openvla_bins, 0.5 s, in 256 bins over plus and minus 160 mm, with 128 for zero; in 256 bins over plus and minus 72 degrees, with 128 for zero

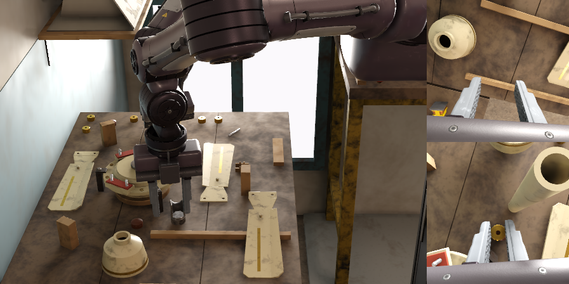R -107 -16 1608, -6 58 81, 95 -20 22, 18. L -74 114 1235, 3 86 51, 99 -10 10, 42. Base. Camera 861, -3 -86 -50

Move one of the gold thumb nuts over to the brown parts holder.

193 101 164 126 118 128 24 128 128 128 128 128 128 98 128 128 128
